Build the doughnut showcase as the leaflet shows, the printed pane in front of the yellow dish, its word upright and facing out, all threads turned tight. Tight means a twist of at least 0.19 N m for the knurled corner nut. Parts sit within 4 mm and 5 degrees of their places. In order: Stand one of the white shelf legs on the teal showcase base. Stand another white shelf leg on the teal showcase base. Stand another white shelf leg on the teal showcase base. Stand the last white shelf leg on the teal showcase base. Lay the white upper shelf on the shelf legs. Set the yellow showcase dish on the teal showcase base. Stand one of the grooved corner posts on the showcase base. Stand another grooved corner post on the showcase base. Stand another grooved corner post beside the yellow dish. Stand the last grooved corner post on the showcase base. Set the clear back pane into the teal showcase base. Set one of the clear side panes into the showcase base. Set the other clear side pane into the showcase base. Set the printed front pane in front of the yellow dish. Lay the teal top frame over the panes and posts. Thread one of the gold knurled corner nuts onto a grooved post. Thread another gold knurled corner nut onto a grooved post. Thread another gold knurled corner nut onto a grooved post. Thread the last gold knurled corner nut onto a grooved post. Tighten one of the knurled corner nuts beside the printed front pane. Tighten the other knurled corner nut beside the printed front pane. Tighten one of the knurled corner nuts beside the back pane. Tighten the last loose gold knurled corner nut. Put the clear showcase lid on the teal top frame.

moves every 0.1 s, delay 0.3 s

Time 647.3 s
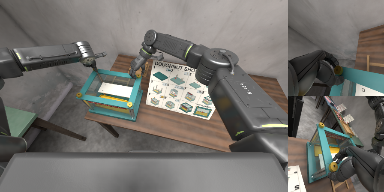C559 R492616355500600500414500448035t513516605i520563605m505563605r492534555l482532550e556560312 L426615369500600500557500418034t513484604i520437605m505437605r492466555l482467550e395546292 E500558

hold
R501500499500501500500t500502500i500498500m500499500 L500500500t500498500i500502500m500503500
R501500499500502500500t500505500i500495500m500496500 L500500500500501500500t500496500i500504500m500505500
R501500499501503500500t500505500 L500500500500502500500t500496500i500504500m500505500
Rt500505500i500495500m500496500 L501499500500503500500t500496500i500504500m500505500
R502500498500502500500t500504500i500495500m500496500 Lt500496500i500504500m500505500
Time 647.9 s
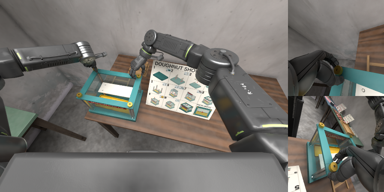C559 R492616355500600500414500449034t513516605i520563605m505563605r492534555l482532550e556560312 L426616369500600500557500418034t513484604i520438605m505437605r492466555l482467550e395547292 E500558

R501499498500502500500t500504500i500495500m500496500 L501499499500502500500t500496500i500504500m500506500
R501499498500502500500t500499500i500495500m500496500 L501499499500502500500t500501500i500504500m500506500
R501499498500502500500t500499500i499500500m500496501 L501499499500502500500i500504500m500501499
R501499498500503500500m500496501 L501499499500503500500i500505500m500500499
Rm500495500e500498501 Li500505500
